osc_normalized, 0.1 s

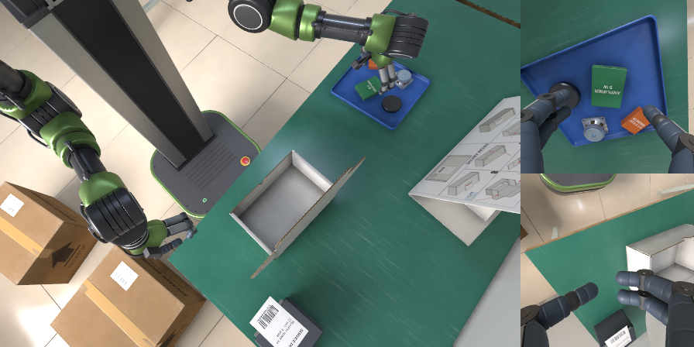R 429 -203 126, 21 40 -89, 8 91 42, 20, tips 0 -19 129, 12 18 131, -12 18 130. L 459 492 74, 6 11 -99, -94 34 -2, 91, tips 0 55 145, 12 -54 146, -12 -54 147. Base. Camera 677 -83 846, -30 16 -94, 70 71 -11

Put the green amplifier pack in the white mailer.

[0.000, 0.000, 0.000, 0.000, 0.000, 0.000, 0.68, 0.000, 0.000, 0.000, 0.000, 0.000, 0.000, 0.000, 0.000, 0.000, 0.001, -0.003, -0.001, 0.000, 0.000, 0.000, -0.11, 0.000, -0.017, -0.001, 0.000, 0.020, -0.001, 0.000, 0.027, -0.001, 0.000, 0.000, 0.000]
